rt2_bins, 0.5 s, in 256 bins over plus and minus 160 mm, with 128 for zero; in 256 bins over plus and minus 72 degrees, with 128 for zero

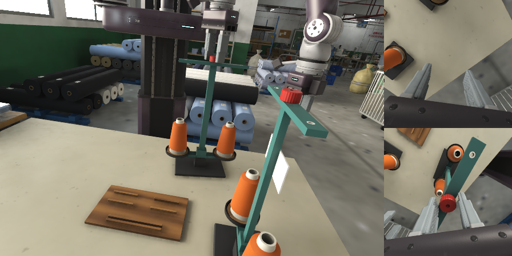R 296 143 395, 0 0 -100, -86 -51 0, 38. L 435 356 269, 0 -1 -100, -40 92 -1, 60. Base. Camera 939 -12 460, -90 16 -42, 12 99 10

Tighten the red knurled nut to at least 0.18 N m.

0 128 128 128 128 128 234 152 128 128 128 128 128 128 93 128 128 128
